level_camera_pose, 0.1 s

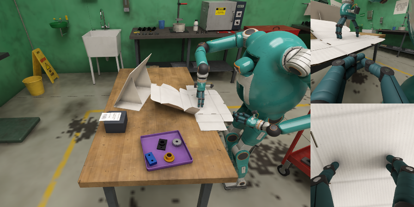R 300 677 1093, 0 100 0, -5 0 -100, 114, tips 0 -66 146, 12 64 147, -12 66 147. L 513 707 961, -63 6 77, 77 1 63, 0, tips 0 3 144, 12 -2 145, -12 -2 145. Base. Camera 1495, -1 54 84, 100 2 0
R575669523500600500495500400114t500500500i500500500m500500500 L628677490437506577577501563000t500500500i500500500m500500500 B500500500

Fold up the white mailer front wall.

R576672523500600499496499400099t500506501i500501500 L625683497428501569569500572000t500497499i500503500m500503499
